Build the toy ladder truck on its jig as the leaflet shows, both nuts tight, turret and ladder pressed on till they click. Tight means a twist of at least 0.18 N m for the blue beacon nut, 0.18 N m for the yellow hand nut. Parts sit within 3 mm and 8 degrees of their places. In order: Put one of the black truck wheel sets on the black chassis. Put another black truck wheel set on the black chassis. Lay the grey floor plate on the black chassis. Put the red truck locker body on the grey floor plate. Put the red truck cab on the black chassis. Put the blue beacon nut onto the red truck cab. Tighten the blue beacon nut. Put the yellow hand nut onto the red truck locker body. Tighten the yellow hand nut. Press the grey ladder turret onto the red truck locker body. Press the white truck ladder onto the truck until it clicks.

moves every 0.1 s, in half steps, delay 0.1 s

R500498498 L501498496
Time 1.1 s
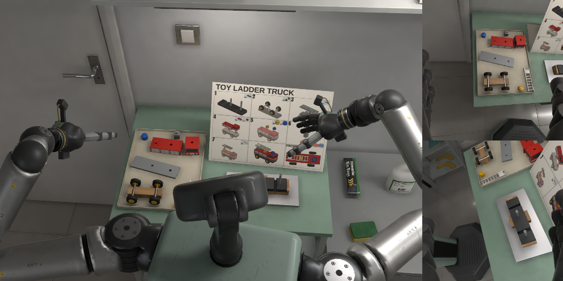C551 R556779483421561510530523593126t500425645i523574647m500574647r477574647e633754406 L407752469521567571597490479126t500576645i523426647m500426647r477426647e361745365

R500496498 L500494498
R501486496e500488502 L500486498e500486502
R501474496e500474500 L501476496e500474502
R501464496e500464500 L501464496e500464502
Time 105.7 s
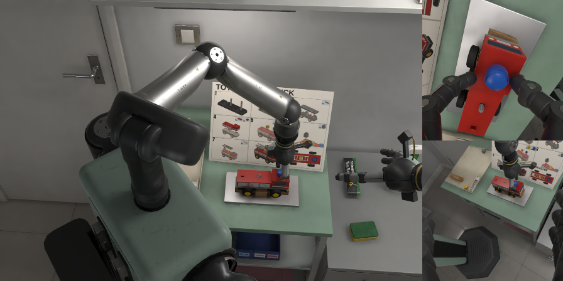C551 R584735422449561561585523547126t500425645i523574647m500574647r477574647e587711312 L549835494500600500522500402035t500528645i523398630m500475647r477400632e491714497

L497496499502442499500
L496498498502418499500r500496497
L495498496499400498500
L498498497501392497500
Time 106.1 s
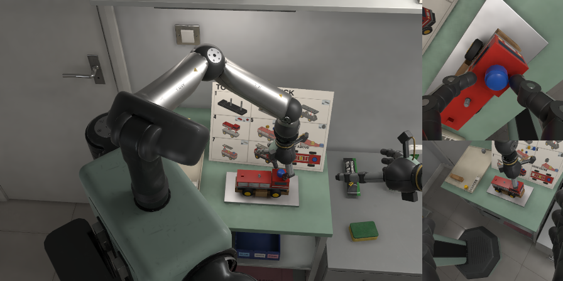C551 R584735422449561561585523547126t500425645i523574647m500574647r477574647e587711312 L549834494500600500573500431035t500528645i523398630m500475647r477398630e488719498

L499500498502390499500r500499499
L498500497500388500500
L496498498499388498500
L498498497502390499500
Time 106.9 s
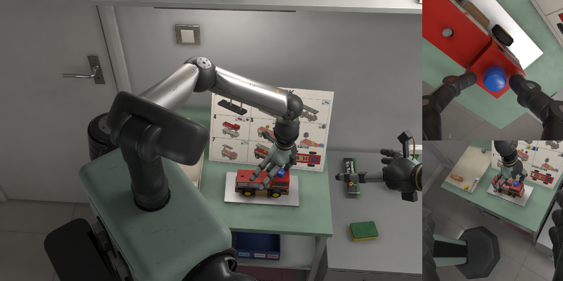C551 R584735422449561561585523547126t500425645i523574647m500574647r477574647e587711312 L549835494500600500560500580035t500528645i523398630m500475647r477397629e483731500

L499498498499390498500
L499498498502390499500e500518493
L498498497502388499500
L501498497500390500500e506512491
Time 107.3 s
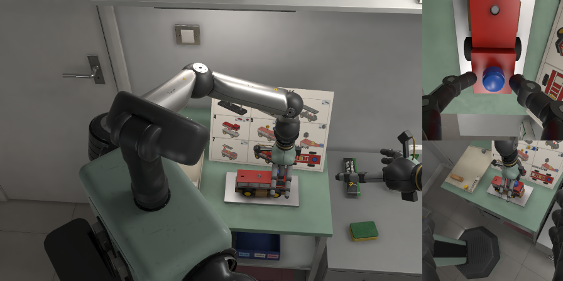C551 R584735422449561561585523547126t500425645i523574647m500574647r477574647e587710312 L549835494500600500491500600035t500528645i523398630m500475647r477397629e482736499

L497500499500390500500e506506494
L500496500502388499500e508502495
L498498501502386499500e502502496
L499498498501388497500e505502497
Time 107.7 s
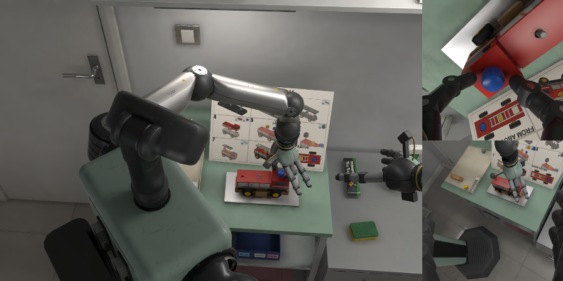C551 R584735422449561561585523547126t500425645i523574647m500574647r477574647e587710312 L549834494500600500419500559035t500528645i523398630m500475647r477397629e482737499

L497498499501390497500e503500498
L497498499500388500500e507496496
L497498499500392500500
L497500499502402499500e504504495
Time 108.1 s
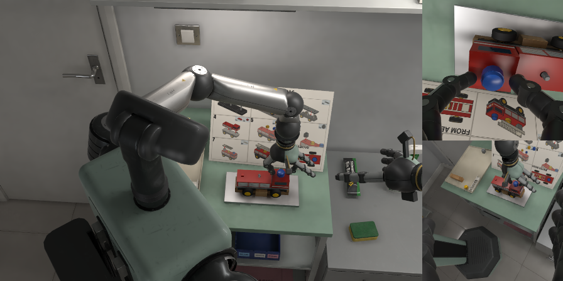C551 R584735422449561561585523547126t500425645i523574647m500574647r477574647e587710312 L549835494500600500402500479035t500528645i523398630m500475647r477397629e482737499

L496504500502422499500e505498497
L498500501499456498500
L497500499500484500500
hold
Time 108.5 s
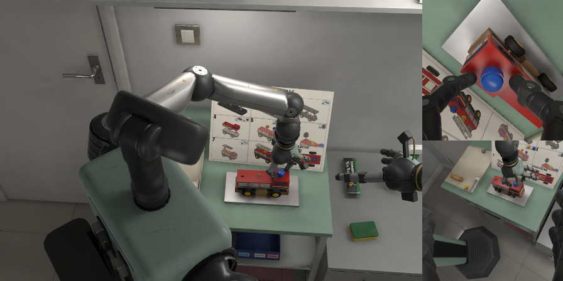C551 R584735422449561561585523547126t500425645i523574647m500574647r477574647e587710312 L549835494500600500423500437035t500528645i523398630m500475647r477397629e482737499

L496498498500500500500
hold
L497498499t500498500m500502500
Lt500494500m500505500
hold
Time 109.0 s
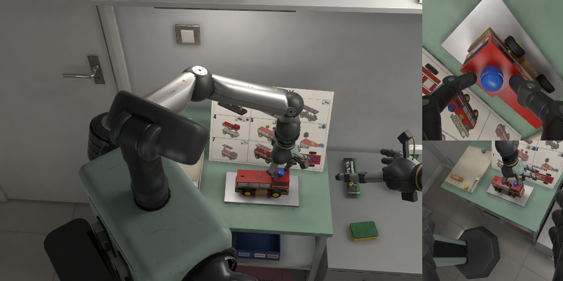C551 R584735422449561561585523547126t500425645i523574647m500574647r477574647e587710312 L549835494500600500423500436034t500527645i523398630m500475647r477397629e482737499

Lt500494500m500505500
Lt500494500m500505500
Lt500494500m500506500
Lt500498499m500504499
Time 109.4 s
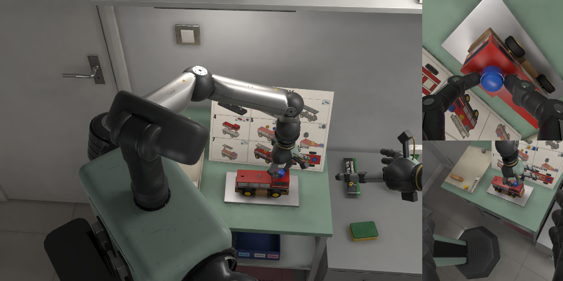C551 R584735422449561561585523547126t500425645i523574647m500574647r477574647e587710312 L549835494500600500423500436023t500521646i523398630m500480648r477397629e482737499

Lt500493497i500503502m500511496r500504503
Lt500489495i500506505m500518492r500506505
Lt500487495i500506505m500520492r500506505
L497498499500506500500t500487495i500506505m500520492r500506505
L497498499500534500500i500506505r500506505
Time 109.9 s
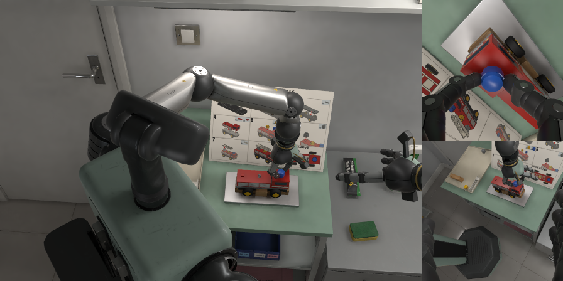C551 R584735422449561561585523547126t500425645i523574647m500574647r477574647e587710312 L549835494500600500422500438020t500520645i523404635m500481646r477403634e482737499

L497498499500564500500i500507505r500507505
L497496499500590500500i500507504r500507504e512478500
L497498499498604501500i500505503r500507504
L497498499498610501500i500505503r500507504
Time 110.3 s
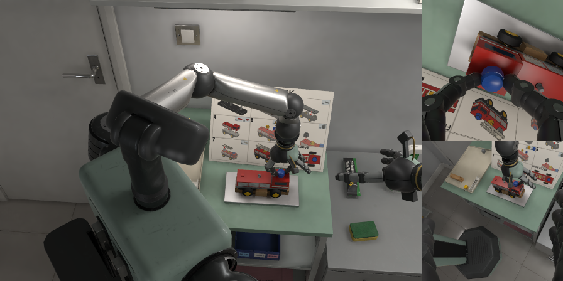C551 R584735422449561561585523547126t500425645i523574647m500574647r477574647e587710312 L549835494500600500400500495020t500520645i523412640m500481646r477412640e483733499

L497498499500612500500i500507504r500507504e515474498
L496498500500610500500r500507504
L496496500498612501500r500506503
L494498499499612503500
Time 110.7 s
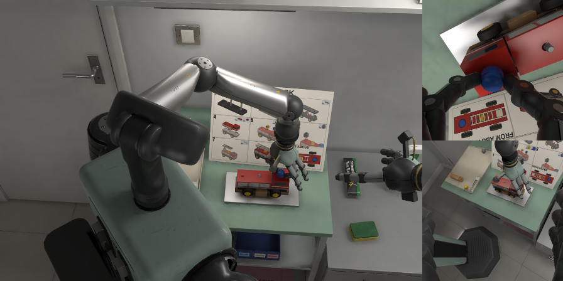C551 R584735422449561561585523547126t500425645i523574647m500574647r477574647e587710312 L549835494501600500430501571020t500520645i523418644m500481646r477419644e485728499

L496498500501612502500i500502501r500503501e516472492
L494498501500610500500
L494498501500610500500
L494498501499610503500
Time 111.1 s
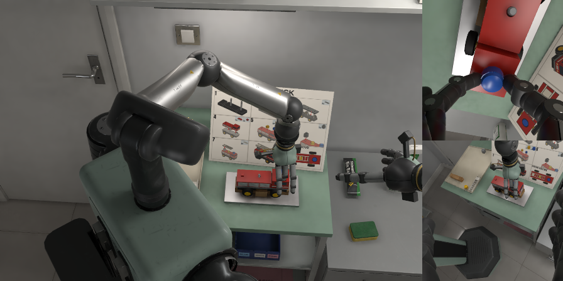C551 R584735422449561561585523547126t500425645i523574647m500574647r477574647e587710312 L549835493501600500507500600020t500520645i523420644m500481646r477422645e487722499

L492498503499612503500e522470486
L493498504500610500500e518474491
L493498504500610500500e511490495
L492500503501612502500e505506497
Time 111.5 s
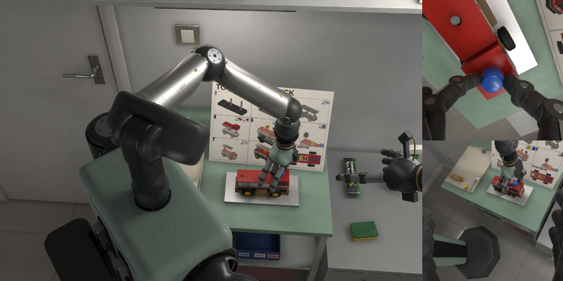C551 R584735422449561561585523547126t500425645i523574647m500574647r477574647e587711312 L549835493501600500586500552020t500520645i523420644m500482646r477422645e490716497

L494500501499612503500e504510495
L494500501499610503500e506506494
L494500501500610500500e505500497
L494500501500612500500e503502498
